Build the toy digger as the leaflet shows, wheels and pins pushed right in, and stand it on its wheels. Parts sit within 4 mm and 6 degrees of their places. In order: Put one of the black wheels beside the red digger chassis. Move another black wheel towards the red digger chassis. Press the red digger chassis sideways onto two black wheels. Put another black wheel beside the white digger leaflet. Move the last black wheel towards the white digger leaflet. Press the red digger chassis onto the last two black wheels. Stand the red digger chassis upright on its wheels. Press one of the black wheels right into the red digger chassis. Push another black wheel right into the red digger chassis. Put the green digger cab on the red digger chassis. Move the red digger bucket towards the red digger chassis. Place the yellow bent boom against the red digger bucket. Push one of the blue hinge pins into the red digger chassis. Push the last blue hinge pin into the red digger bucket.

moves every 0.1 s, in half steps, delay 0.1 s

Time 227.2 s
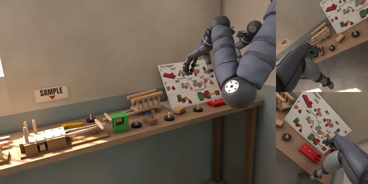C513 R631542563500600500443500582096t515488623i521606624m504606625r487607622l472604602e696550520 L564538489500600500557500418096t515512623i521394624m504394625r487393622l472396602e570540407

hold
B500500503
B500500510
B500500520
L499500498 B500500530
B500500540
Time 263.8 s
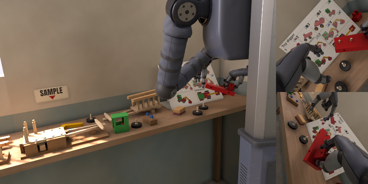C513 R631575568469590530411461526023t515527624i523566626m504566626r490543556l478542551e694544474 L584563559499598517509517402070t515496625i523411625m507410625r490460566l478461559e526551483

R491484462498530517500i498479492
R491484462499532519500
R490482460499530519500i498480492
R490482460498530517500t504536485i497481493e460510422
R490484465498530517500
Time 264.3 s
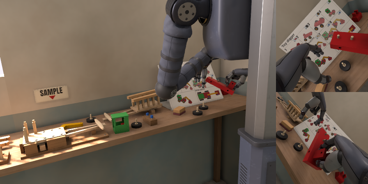C513 R628570557465585538430449550023t514527624i524565625m507566626r490543556l478542551e688547452 L584563559498598517509517402070t515496625i523411625m507410625r490460566l478461559e526551483

R490486469499526514500
R493488474499520512500
R495492482500514509500
R498496492 L502500499
R499498498498502501500
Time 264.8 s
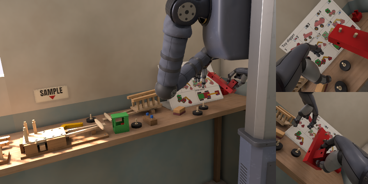C513 R626567551464582544447443563023t514527624i523566625m507566626r490543556l478542551e679548440 L584563559498598517509517402070t515496625i523411625m507410625r490460566l478461559e526551483

hold
hold
hold
Lt517493501i501491499m500497501r500500501
Lt544467494i502476494m499483501r499500517l500501506
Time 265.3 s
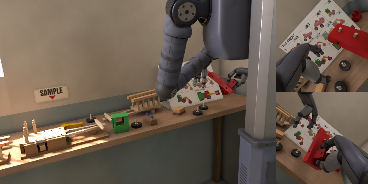C513 R626567551464582544448443564023t514527624i523566625m507566626r490543556l478542551e678548440 L584563559498598517509517402071t519495625i524408625m507409625r490460566l478461559e526551482

R500500500503500501500 Lt554442477i502462485m499460494r496473549l496492530
Lt535427460i502464480m498452485r493421545l487458544
Lt497431456i501474481m498464482r494403513l478428524
Lt484457471i501486488m499483488r496427482l485429494
Lt483481488i500495495m500490491r500478488l495469489
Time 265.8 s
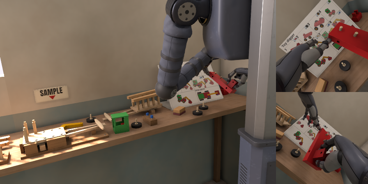C513 R627567551464582545448443563023t515527624i523566625m507566626r490543556l478542551e679548440 L584563559499598517509517402029t565401576i527360601m504354609r483365607l459393598e526551482

Lt497500502i496509509m500502501r500498498l500490493
Lt497513510i491539525m499539518r501526514l501506504
Lt490527513i492571526m500587506r504568510l506535512
Lt477539508i495572513m502591468r506590475l515569494
Lt468544495i499553499m502557450r505564450l516564465
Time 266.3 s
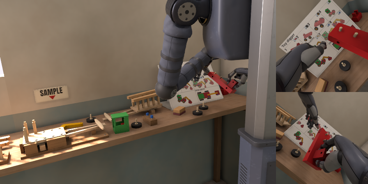C513 R626567551464582544448443563023t515527624i523566625m507566626r490543556l478542551e679548440 L584563559498598517509517402000t546424588i517427629m504439610r487436612l473426603e526551482

Lt475532493i501524496r503525458l504536458
Lt486516495i501508498l505507475
Lt495505499i500503499m500501497r501501493l503500492
R499498498499500503500 Lt498502499r500499495l502499497
R492502498496504509500
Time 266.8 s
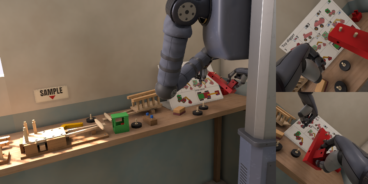C513 R626567551463582544448442563023t515527624i523566625m507566626r490543556l478542551e679548440 L584563559498598517509517402000t522455581i517451625m506457575r490460567l477462561e526551482

R483508498492508515500 Lt499501499i500501500
R475510495491512521500t504535485i499482493
R469512494489514526500e471504484
R469514494488514529500e484500488
R469514494488514529500e491498491
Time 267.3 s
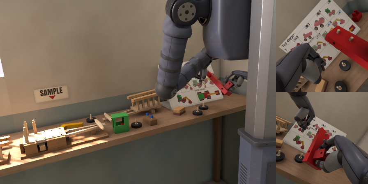C513 R619570549451577541468440573023t515527624i525565625m507566626r490543556l478542551e672549437 L584563559498598517509517402000t521456581i517452625m506457575r490459566l478461560e526551483

R469512494488514529500e492498493
R469514494487514527500e492500493 L500500500
R469514494487516527500e479502491
R469514494488516529500
R469514494488514529500
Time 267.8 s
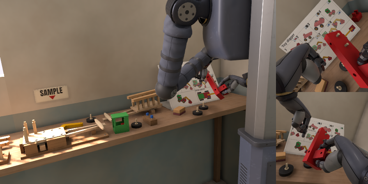C513 R610574548437566541495445583023t515527624i525565625m507565626r490543556l478542551e667549434 L584563559498598517509517402000t521456581i517452625m506457575r490459566l478461560e526551483

R469514494487514527500
R469514494486514528500
R467514493488514529500
R467512493488514529500
R468514495487514527500
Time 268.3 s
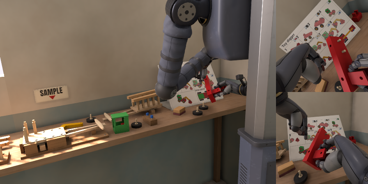C513 R601577546426553542520458588023t515527624i525565625m507565626r490543556l478542551e663549433 L584563559499598517509517402000t521456581i517452625m506457575r490459566l478461560e526551483

R468514495487514527500e559506546
R470516491487514527500e558506548
R473518492487514527500e516506530
R468514492488514529500t504536485e485508515
R464512492488514529500e475508509
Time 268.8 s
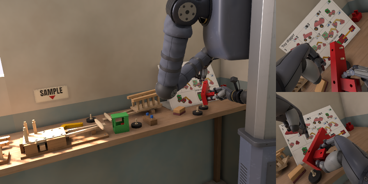C513 R592581545420537548542477588023t515527624i525565625m507565626r490543556l478542551e669551441 L584563559498598517509517402000t521456581i517452625m506457575r490459566l478461560e526551483

R464514492487514527500e472508506
R469514494488514525500e472508506
R475512495490514524500 Le494496506
R479510495492510518500
R484506495495506512500
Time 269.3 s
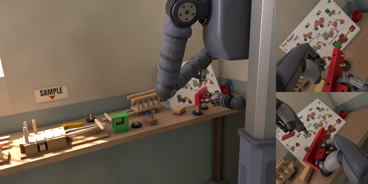C513 R584584543420524554556498583023t516527624i525565625m507565626r490543556l478542551e662553443 L584563559498598517509517402000t521456581i517452625m506457575r490459566l478461560e525550483

R492502498
hold
R500498500500500500500
hold
R500500500 L500504500
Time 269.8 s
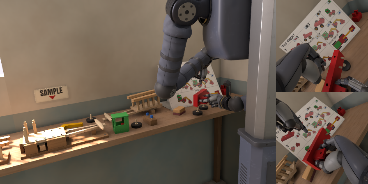C513 R583585543420523555557500582023t516527624i525565625m507565626r490543556l478542551e661553443 L584563559498598517509517402000t521456581i517452625m506457575r490459566l478461560e525550483

R502502504496502502500 L502530504
R503504505495504503500e498502501 L503554505
R502502504496502502500e503502505 L502542504
hold
L502500499
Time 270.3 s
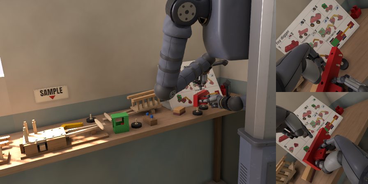C513 R583585544420523556558503581023t516527624i525565625m507565625r490543556l478542551e660553443 L584572560498598517509517402000t521456581i517452625m506457575r490459566l478461560e524551481

hold
hold
hold
R500502500 L500500500
R500504500502502499500 L500502500
L500504500
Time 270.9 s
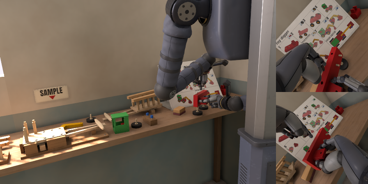C513 R583586544421523556558503581023t516527624i525565625m507565625r490543556l478542551e660553444 L585572560499598517509517402000t521456581i517452625m506457575r490459566l478461560e525551481

R500502500501500502500 L500506500
R502502499499500503500
R502502499496500502500 L500504500
R500500500493500504500e501500497
R500500500492500507500e503500501 L500502500
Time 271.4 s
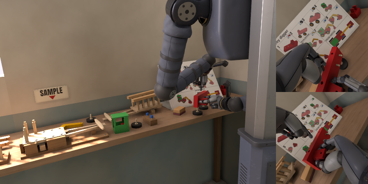C513 R583586544420523556558506581023t515527624i525565625m507565626r490543556l478542551e660553444 L585573560498598517509517402000t521456581i517452625m506457575r490459566l478461560e525551480

hold
R500500500498500501500t505537484m498480490
hold
L500500500
Rt506538484i496482494
R499500498498498496500e505500502
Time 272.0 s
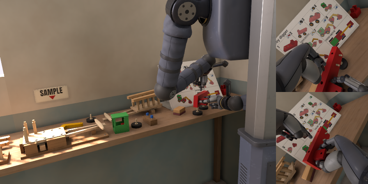C513 R583586544420523555558509581023t515527624i525565625m507565625r490543556l478542551e660553444 L585573560498598517509517402000t521456581i517452625m506457575r490459566l478461560e525551480

R498500496497498495500e506500503 L499500498
R498500496498498496500 L498500496
L497502495
R499502498502500499500e507502508
R499506498505500497500t507537485e510502515 L496502497
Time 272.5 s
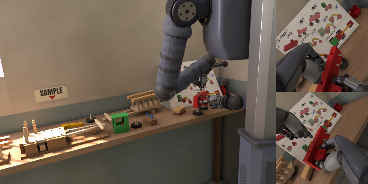C513 R583586544420526554558508581023t515527624i524565625m507566625r490543556l478542551e662553445 L584573559498598517509517402000t521456581i517452625m506457575r490459566l478461560e524552480

R499508498504500495500e508502514
R499506498503500496500e505502509 L499500498
R500502500502500499500e502502504
R500502500
R500502500500500500500
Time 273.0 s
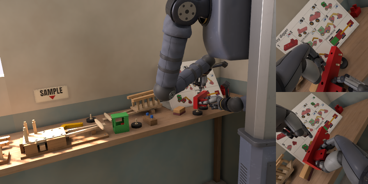C513 R583588543421526555558503582024t515526624i524565625m507565625r490543556l478542551e663554447 L584574559498598517509517402000t521456581i517452625m506457575r490459566l478461560e524552479

Rt506536485i498483494m499481491
hold
L500502500
L500510500
L500518500
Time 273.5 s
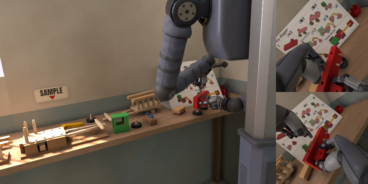C513 R583588543421526555558503582024t516526624i525565625m508565625r490543556l478542551e663554447 L584574559498598517509517402000t521456581i517452625m506457575r490459566l478461560e524552479

L500518500
Rt506535486i496484495 L500516500
Rm498482492 L500516500
L501518497
R500502500i497484494 L500522496
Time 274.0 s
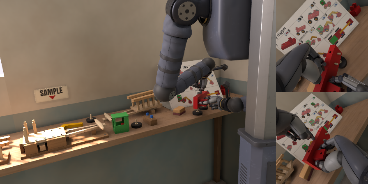C513 R583588543421526555558503582024t516526624i524565626m507565625r490543556l478542551e663554447 L584577559499598519510519402000t521456581i517453624m506457575r490459566l478461560e523552478

R498506501 L498526496i500499500
R498508501 L498530496
R498510501t505536485i498482494m498481491 L496530497i500498501
R496510502t505538483i497481493m498480490 L494530497i500499500
Rt505539482i497481493m498479490
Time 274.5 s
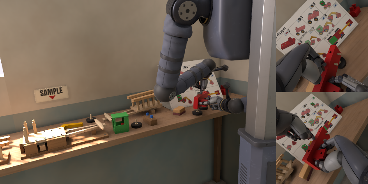C513 R583589543421525556558502582024t517526624i524565625m507565625r490543556l478542551e663554448 L585578559500598520509520402000t521456580i518454624m506457575r490459566l478461560e523552477

R496506502 L495528498i499497501
Li500499501
L495528498i500498501
R496510502t505540482i497480493 L495534498i499496501
R496516502 L492538498
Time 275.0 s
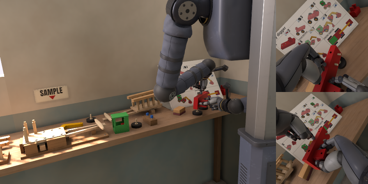C513 R583589543421525556558502581023t517527624i524565625m505565625r490543556l478542551e663554448 L584578559500598520509520402000t521456580i518454624m506457575r490459566l478461560e523552477

R496520502 L490542499
R496520502t504538483i497481493m500480491 L491544500i499497501
R497520504 L491544500
R499522503 L493544499
R498520501t503537484i496482494 L492546498i499495502
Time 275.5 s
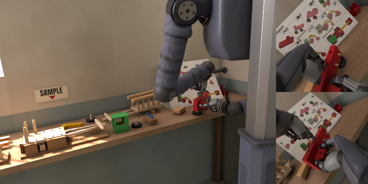C513 R583592543421525556558502581023t517527624i526565625m506565625r490543556l478542551e663554450 L584581559500598520509520402000t521456580i518455623m506457575r490459566l478461560e523552476

R499518503 L494546497
R499512503 L495548498i499494502
R499506503 L495546498i499493502
Rt503536485m499481492 L495546496i498492502
R499504503
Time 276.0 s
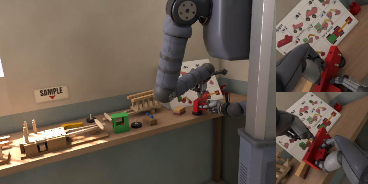C513 R583593543421525556558502581024t516527624i525566625m505566626r490543556l478542551e663554451 L584583559500598521510520403000t521456580i518455623m506457575r490459566l478461560e523552476

hold
hold
L495548498i498491503e496498500
L493552499
L492556498
Rt503535485m501481491 L494560497i498488503
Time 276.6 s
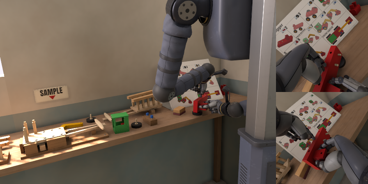C513 R583593543421525556558502581024t515527624i524566625m504566626r490543556l478542551e663554451 L584583560500598521510521403000t521456580i518456623m506457575r490459566l478461560e522552477

Li498487504
hold
hold
L495542496i497485504
L495528496i497484504
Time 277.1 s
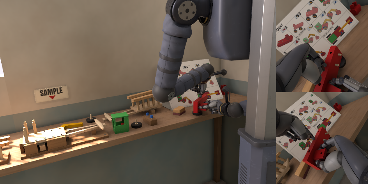C513 R583594543421526556558502581024t515527624i524566625m506566626r490543556l478542551e663554450 L584583559501598521510521403000t521456580i518456623m506457575r490459566l478461560e522552476

L495512498i497484504
L493498499
L485494492i498487503
R500502500 L480492479i499497500
L480498472i500504499
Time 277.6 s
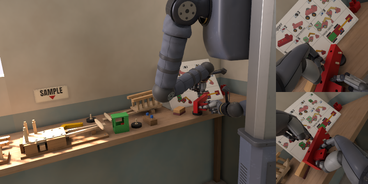C513 R583594543421526555558503582023t515527624i524565625m506565625r490543556l478542551e663554450 L581582557499598517509517402000t521456580i515442627m506457575r490459566l478461560e520552475

L485504476i501509498
L492512486i501506498
L498518496i501504499
L500520500
L499528498i500499500
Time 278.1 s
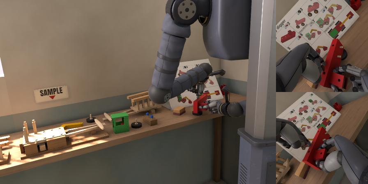C513 R583594543421526555558503582023t515527624i524565625m506566625r490543556l478542551e663554450 L579583554499598519509519402000t521456580i517452625m506457575r490459566l478461560e518552471

L501540497i499500500e496500497
L501552497i500499501
L502552495i500498501
Li500498501
Li500497501
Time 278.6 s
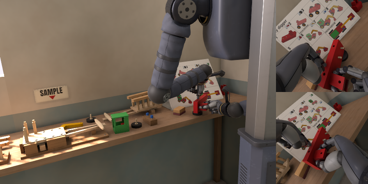C513 R583594543421526556558502581024t515527624i524565626m506566625r490543556l478542551e663554451 L579583554500598521510521403000t521456580i518455623m506457575r490459566l478461560e517552471

hold
L502548492i499494502
L503524494i499493502
L503494494i499493502
L503452501
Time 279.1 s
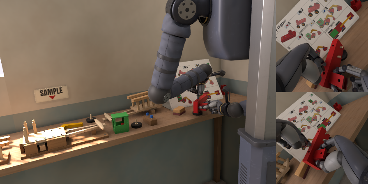C513 R583594543421526555558503581024t515527624i525565625m506566625r490543556l478542551e663554450 L579583553499598518509518402000t521456580i517452624m506457575r490459566l478461560e518552471

L499412512i499497501e507492537
L487406527i500498501e503486553
L475416546i500501500e500484555
L454434550497498499500i500502499e486480546
L435456540497496499500
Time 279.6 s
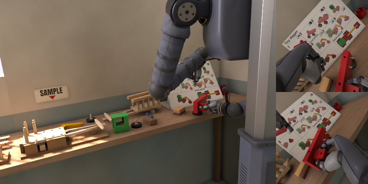C513 R583594543421526555558503582024t515527624i524565625m506566625r490543556l478542551e663554450 L573561561499599517510517402000t521456580i517453624m506457575r490459566l478461560e517549483

L425496509497496499500
L426536476497496499500
L447558456i500498501
L471562450
L487552459
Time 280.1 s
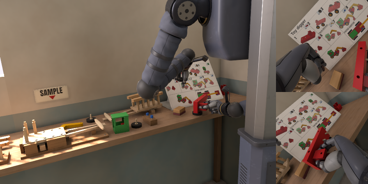C513 R583594543421526555558503582024t515527624i524565625m506566625r490543556l478542551e663554450 L558569556499599515513515402000t521456580i518453624m506457575r490459566l478461560e504547471

L494536472
L497520486e491498487
Le496498500
hold
hold
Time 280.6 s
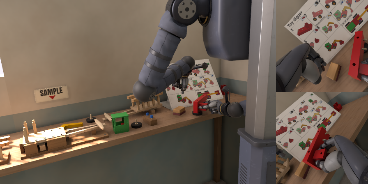C513 R583594543421526555558503582024t515527624i524565625m506566625r490543556l478542551e663554450 L557574552499599515513515402000t521456580i518453624m506457575r490459566l478461560e502547466

Li499499500
Lt500500508i499491503m500500504
Lt498508529i499475505m499496521
Lt496532542i502456503m499475541
Lt495550532i505454498m500451542
Rt505536485i497481493 Lt497544513i506468496m501444525l501500500
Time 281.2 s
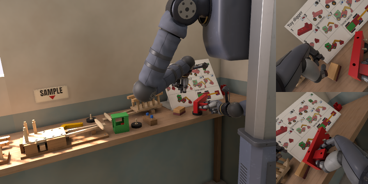C513 R583594543421526555558503582024t515527624i524565625m506566625r490543556l478542551e663554450 L557574552499599515513515402048t517485624i519413629m505432618r490459566l478461560e502547466

Lt498526500i504481496m501468508
Lt499511498i503491497m501483500
hold
hold
hold
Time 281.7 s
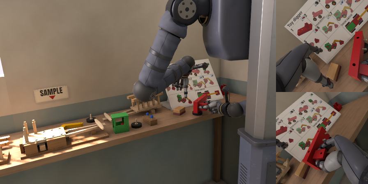C513 R583594543421526555558503582023t515527624i525565625m506566625r490543556l478542551e663554450 L557574552499599515513515402096t515512623i524399626m506394625r490459566l479461560e502547466

R501474502t504535486m500482492 L477484499498498501500t500487501i500506500m500509500
R505450502 L452466499t500486501i500509499m500513500
R530444502 L432452496497498499500t500493500i500509499m500512500
R556454504 L419446494497496499500t500496500i500502499m500505500
R559474504 L414448497497496499500t500495500i500501500m500502500e433450489
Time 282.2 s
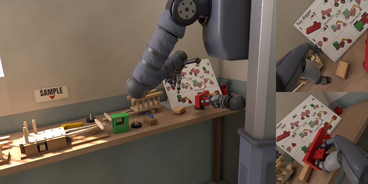C513 R589584544421526555558503582024t516526624i525565625m507565625r490543556l478542551e667552443 L543564551498599513515513402077t515500624i524408625m506408625r490459566l479461560e492541465

R544492506t503535486i496482493m498483493 L410456498497496499500t500498500e430442483
R522498504 L403470498497494499500e430438472
L400482495497494499500
Rt502536485i497480493 L397490494497496499500
Rt502537484i498480492m500483493 L397496494496496500500
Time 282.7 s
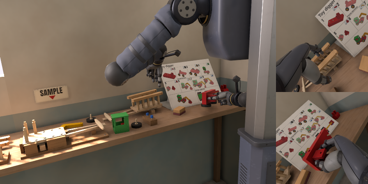C513 R595583544421526555558503582023t517526624i523566625m505564625r490543556l478542551e672551443 L516557550499599510519510402074t515497624i523409625m506408625r490459566l479461560e474524456

L398500496496494500500
Rt502538484i498479492 L401504497497494499500
Ri497480492 L401508497497496499500
Rt501537484 L398510496497496499500
Rt501537485 L398514496497494499500
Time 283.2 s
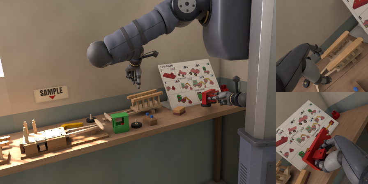C513 R595583544421526555558503582023t517526624i524565625m506564625r490543556l478542551e672551443 L488558549500600507524507403074t515498624i523409625m506408625r490459566l479461560e463504447

L400520495496494502500
L401524494496496502500
L402526496497496499500
L402530496497494499500
L404534495e493480513
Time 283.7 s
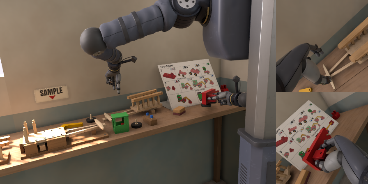C513 R595583544421526555558503582023t517526624i524565625m506564625r490543556l478542551e672551443 L461565548500600504528504404074t515498624i523409625m506408625r490459566l479461560e461495445

L409542495498496501500
L412550497496496500500
Rt500537485i497481493m500484493 L418560496496496500500
L424566498498496501500
L430566497498496501500
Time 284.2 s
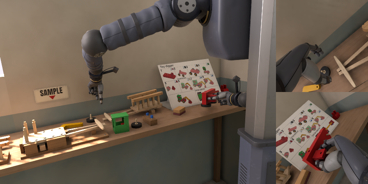C513 R595583544421526555558503582023t516526624i523565625m507565625r490543556l478542551e672551443 L437580547500600501532501405074t515498624i523409625m506408625r490459566l479461560e462502451

L439560497498496501500
L452546496
L467532497
L484516500
hold
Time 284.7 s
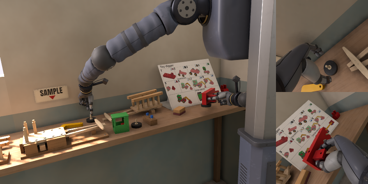C513 R595583544421526555558503582024t515526624i523565625m507565625r490543556l478542551e672551443 L426591547501600500533500406074t515498624i523409625m506408625r490459566l479461560e467512458

L499500498
hold
hold
L502514499
L501530497
L498544496
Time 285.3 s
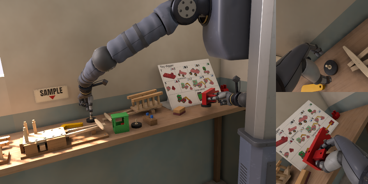C513 R595583544421526555558503582024t515526624i523565625m507565625r490543556l478542551e672551443 L425593546500600500533500406074t515498624i523409625m506408625r490459566l479461560e468515459

L498548496
L502540499
L501526502
L500514500
hold
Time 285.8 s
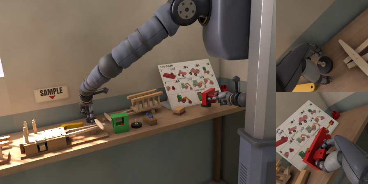C513 R595583544421526555558503582024t515526624i523565625m507565625r490543556l478542551e672551443 L425603546500600500533500406074t515498624i523409625m506409625r490459566l479461560e472521464

hold
hold
R500500500 Lt500495500i500505500m500505500
Lt500487500i500513500m500512500
Lt500487500i500513500m500512500
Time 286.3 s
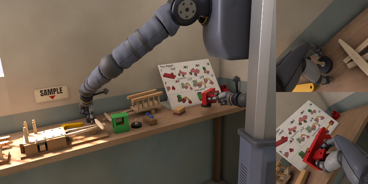C513 R595583544421526555558503582024t515526624i523565625m507565625r490543556l478542551e672551443 L425603546500600501533501406065t515494624i523415625m506413625r490459566l479461560e472521464

Lt500488500i500505500m500511500
L500502500t500496500i500504500m500505500
Lt501500500i500501500m500499500
Lt501484498i499509499m500506499r500500499l500500499
Lt503466492i499516497m500514496r500500497l500500497
